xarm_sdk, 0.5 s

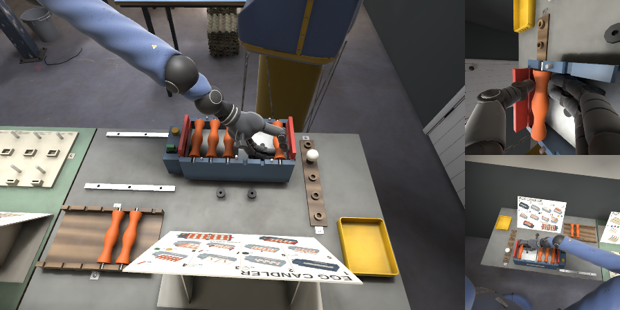R 555 77 932, -10 74 -66, 20 -64 -74, 29, tips 0 -27 176, 15 25 178, -15 25 178. Base. Camera 1013 112 1570, -52 -20 -83, -34 94 -2
arm.set_servo_cartesian([555.2, 77.5, 931.6, -131.7, -4.7, 12.0])
arm.set_gripper_position(162)
arm.move_thumb(0.0, -26.7, 176.4)
arm.move_index(15.2, 25.2, 178.4)
arm.move_middle(-15.2, 24.5, 177.7)
base.move(0.0, 0.0, 0.0)

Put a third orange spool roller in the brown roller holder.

arm.set_servo_cartesian([555.2, 77.7, 931.1, -131.6, -4.7, 12.0])
arm.set_gripper_position(126)
arm.move_thumb(0.0, -25.6, 176.6)
arm.move_index(15.2, 23.5, 178.0)
arm.move_middle(-15.2, 18.4, 177.7)
